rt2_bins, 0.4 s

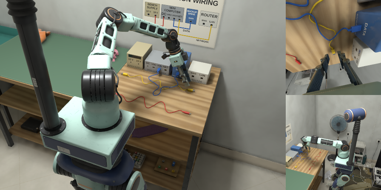R 625 -198 68, 3 -44 -90, 100 6 0, 36. Base. Camera -594 -387 917, 74 27 -62, 36 -93 2

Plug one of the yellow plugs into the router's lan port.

0 127 128 128 127 128 128 199 128 128 128
